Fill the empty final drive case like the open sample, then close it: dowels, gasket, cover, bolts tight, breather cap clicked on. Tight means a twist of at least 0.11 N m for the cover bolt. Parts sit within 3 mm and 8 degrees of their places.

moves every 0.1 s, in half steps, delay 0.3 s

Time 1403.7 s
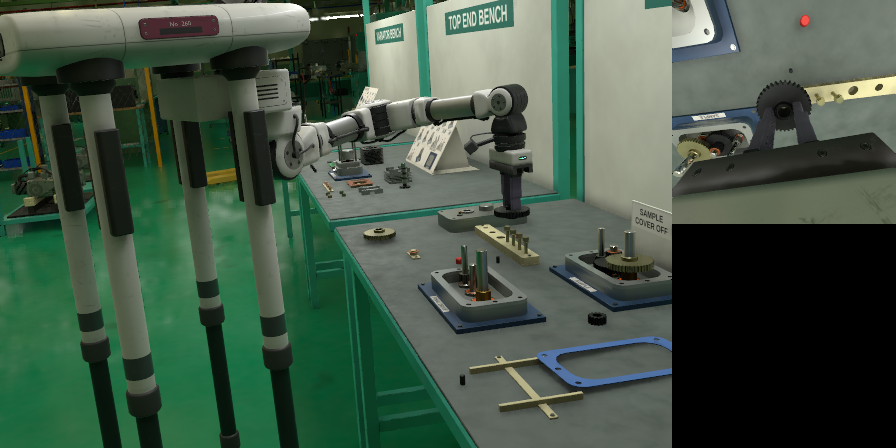C514 R586591625501600500475500597026e519543686

R449484412499504503500e533490464
R449482412498504501500
R449482412500504500500
R449482412500504500500
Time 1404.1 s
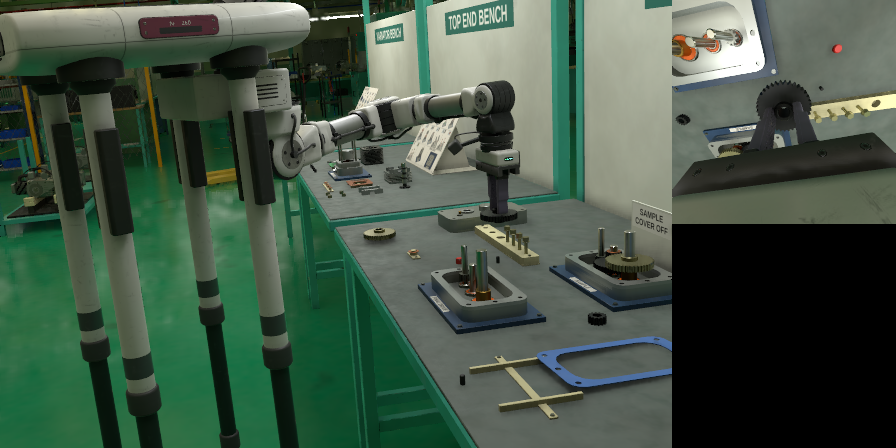C514 R574588606500600501478499598026e525541680

R450482414500504500500
R452486420498504501500
R464506441498504501500
R481524467
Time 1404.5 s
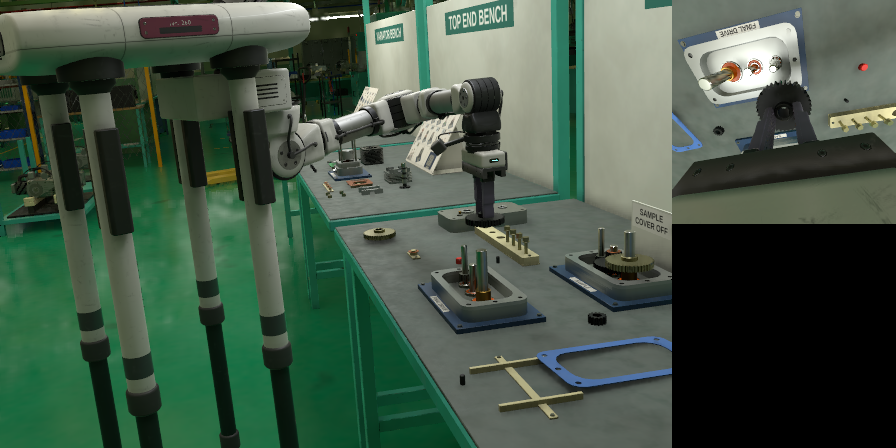C514 R564585587500600501481499598026e533537671

R493520488
hold
hold
hold
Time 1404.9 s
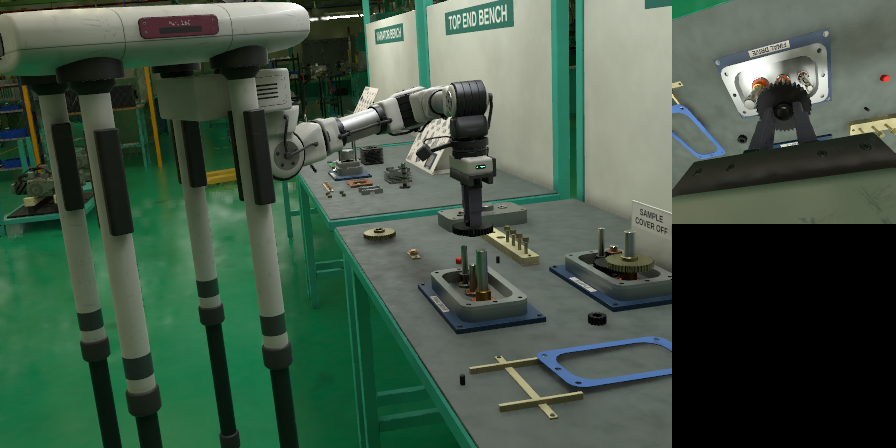C514 R556587573500600500483500599026e539537661

R500498500
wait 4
R499512503
R497526503
R496532501
R498530501
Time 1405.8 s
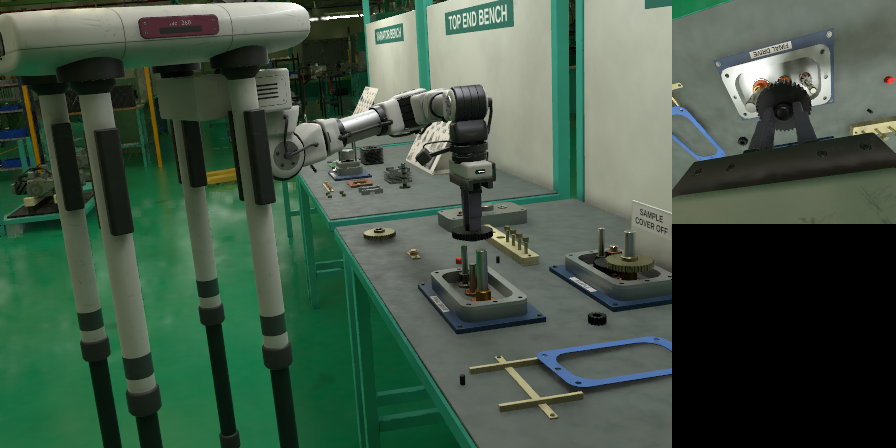C514 R556587573500600500483500599026e539537661

R500530500
R500528500
R500520500
R500510500
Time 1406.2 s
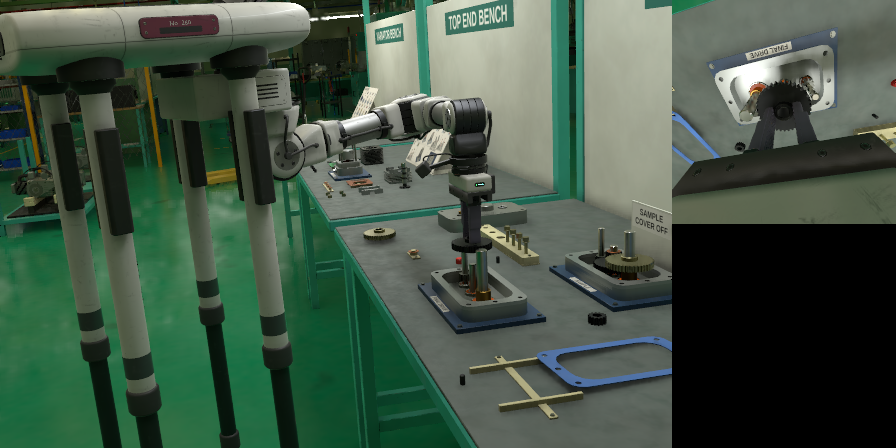C514 R556595573500600500483500599026e539541662

R500506500
R500510500
R500520500
R498528501
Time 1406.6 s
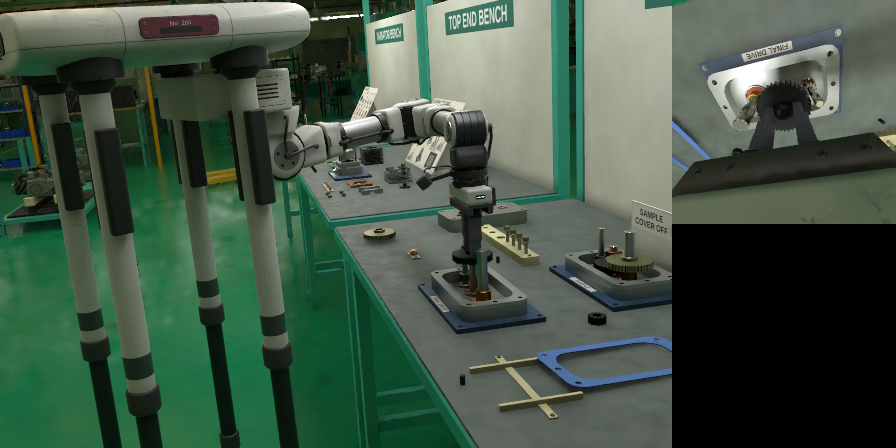C514 R556599573500600500483500599026e539543662

R498532501
R500532500
R499530498
R500530500
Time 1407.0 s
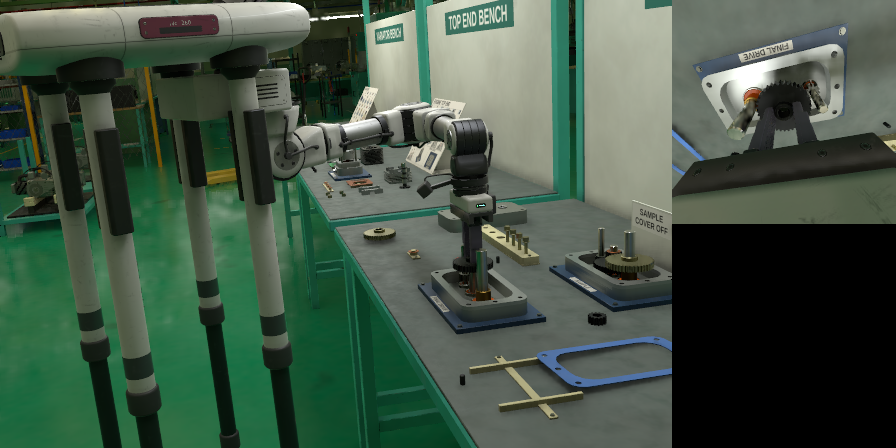C514 R556604573500600500483500599026e539545662

R500524500
R500514500
R498504501
R500502500
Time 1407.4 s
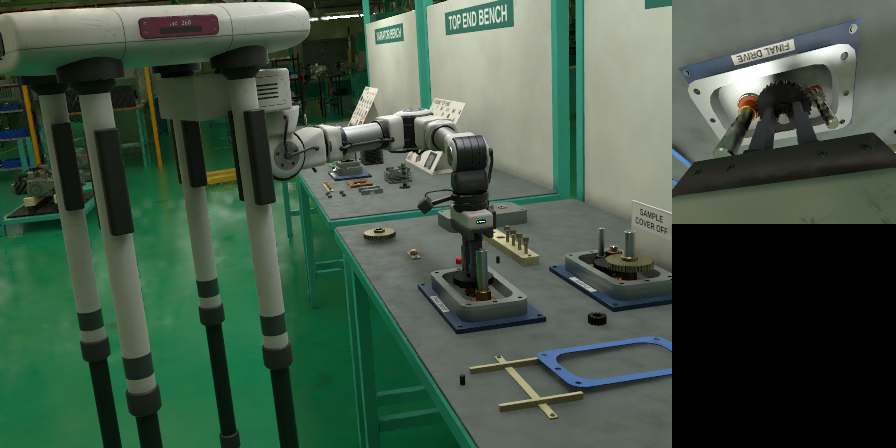C514 R556612573500600500483500599026e539549662

hold
hold
R500504500500500500510
R500504500500500500508
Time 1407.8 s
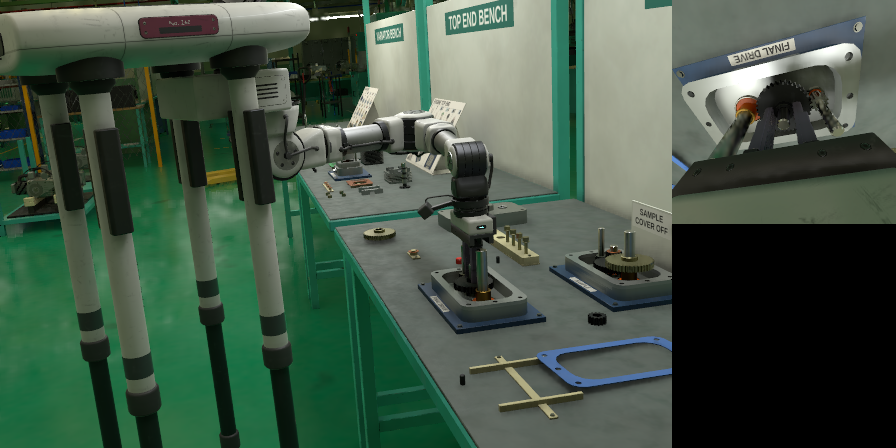C514 R556613573500600500483500599026e539549662

hold
hold
hold
R500502500
hold
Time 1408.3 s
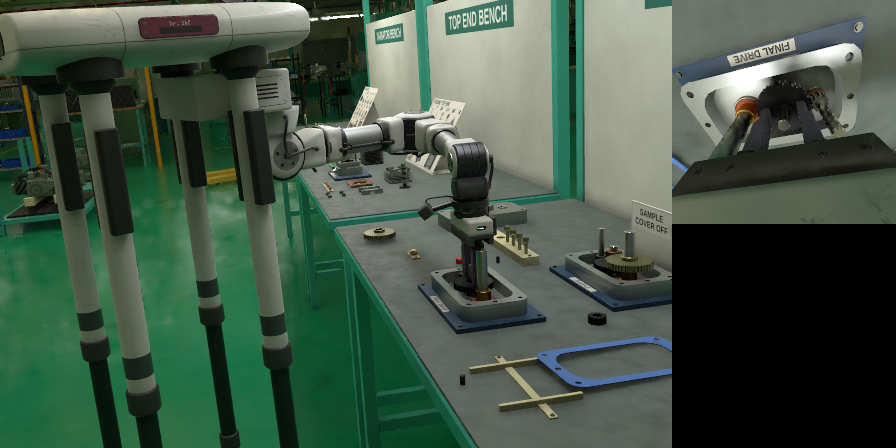C514 R556613573500600500483500599036e539549662

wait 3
E509499
E533498
E565496
E591494
E601493
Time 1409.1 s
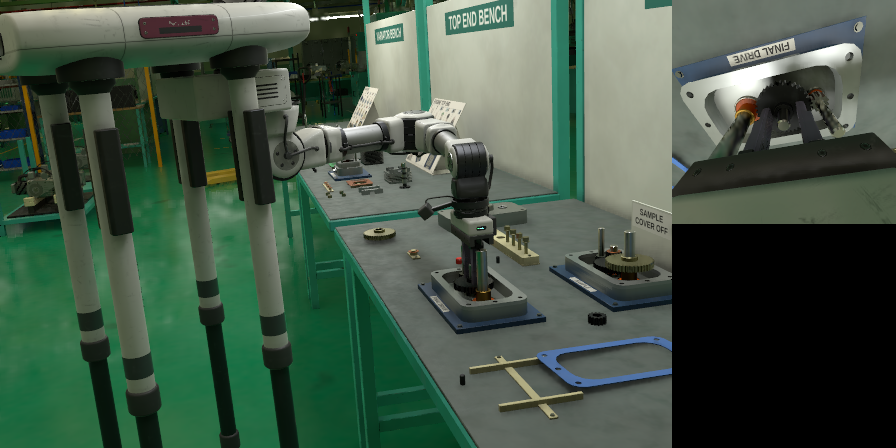C514 R556613573500600500483500599034e539549662

E589494
E560496
hold
hold
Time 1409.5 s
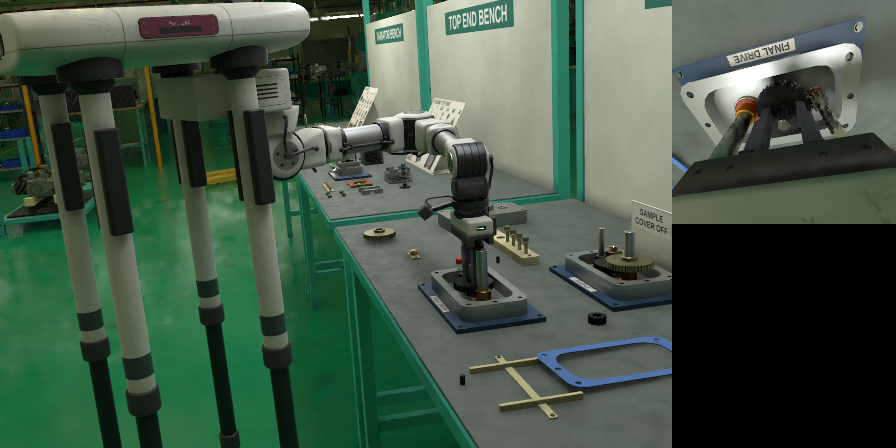C514 R556613573500600500483500599034e539549662

hold
hold
hold
hold
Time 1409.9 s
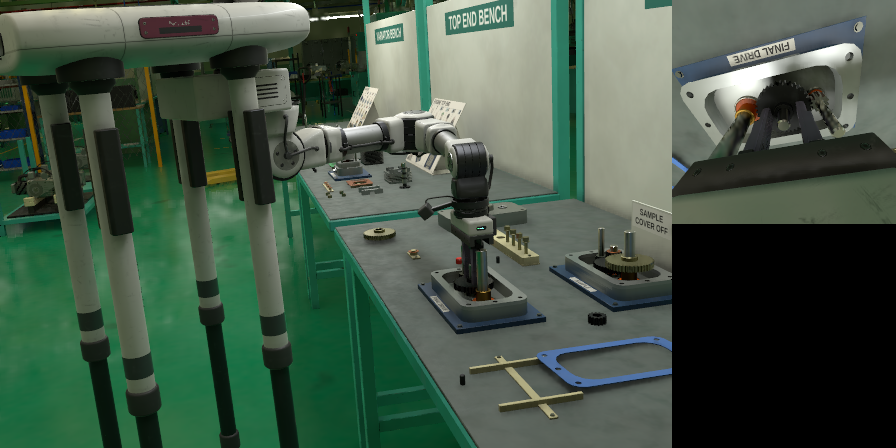C514 R556613573500600500483500599034e539549662

R500476500
R500450500
R500430500e497470504
R503420496e500472498
R519422485e507468481
R535436472500500500504e515468464
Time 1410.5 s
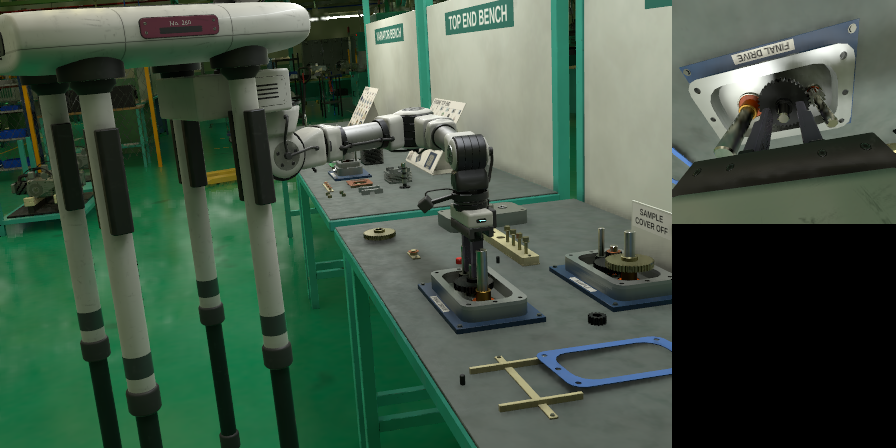C514 R556606573500600500483500599034e539545662

R554470457e521480451
R569504443500500500506e527498438
R574528438e529512430
R574536438e528522424
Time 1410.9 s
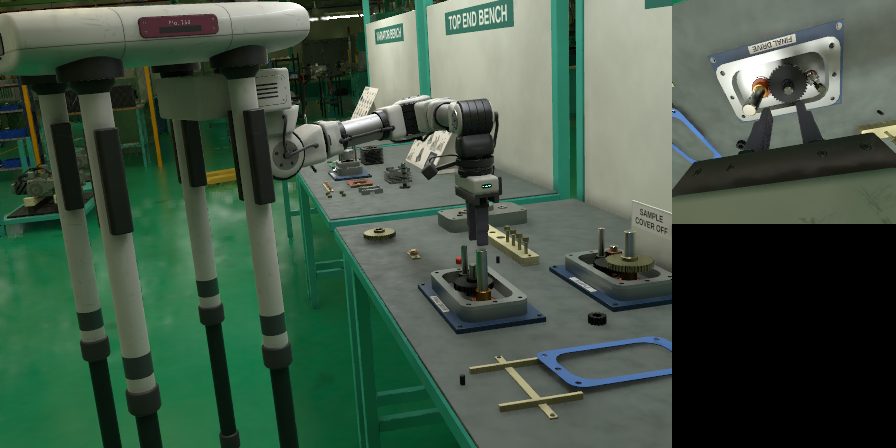C514 R561591569500600500483500599034e542539655

R576540440
R576540440500500498504
R576540438
R574540438
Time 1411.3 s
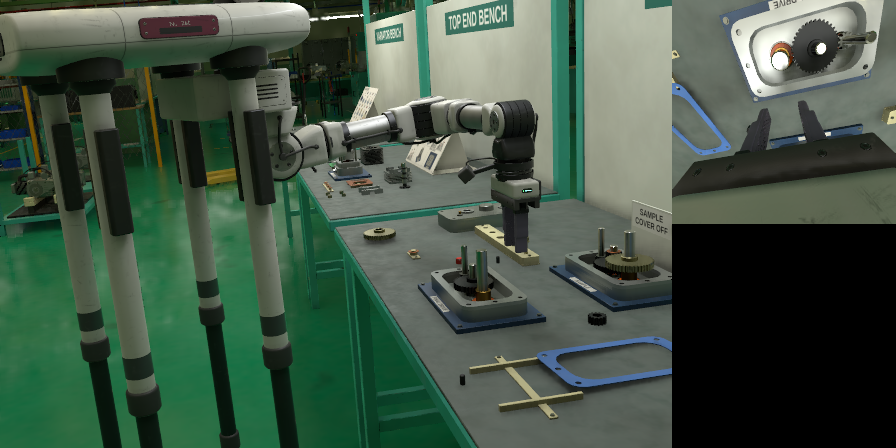C514 R575595558499600500483500599040e547541643

R574542440
R569542445
R547546464
R526546482498500498503
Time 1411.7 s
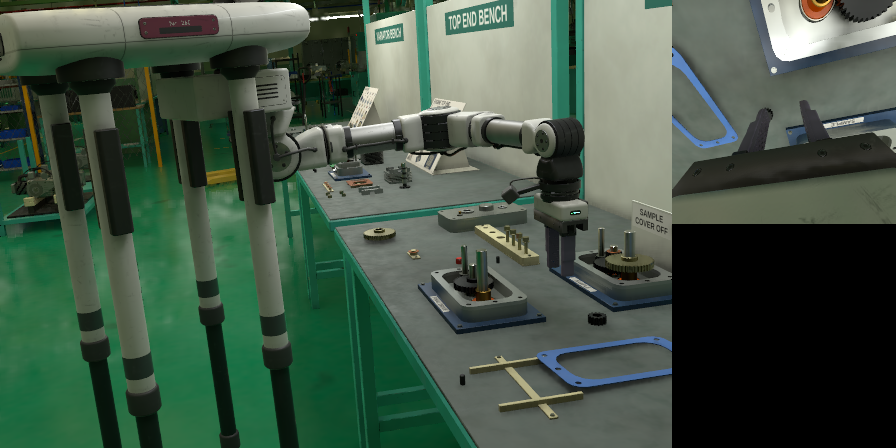C514 R591604545499600501483499599044e551546625

R511530494
R502512498
hold
hold
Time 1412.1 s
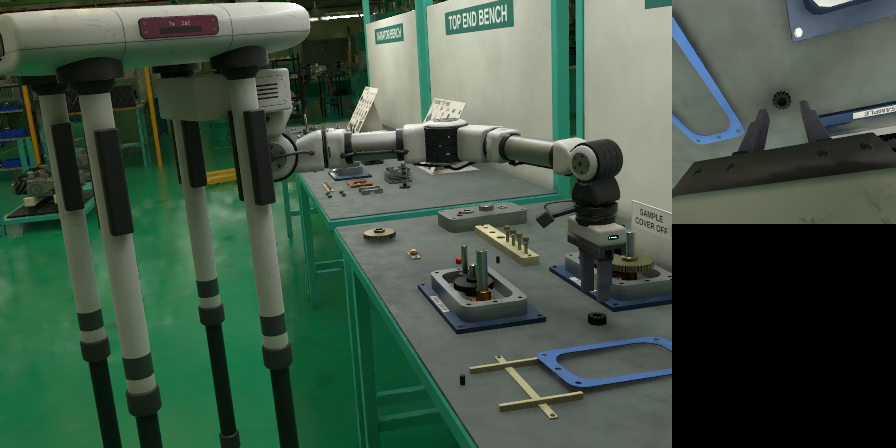C514 R602613537500600500483500599044e551551611

hold
hold
hold
R500518498
R500538498
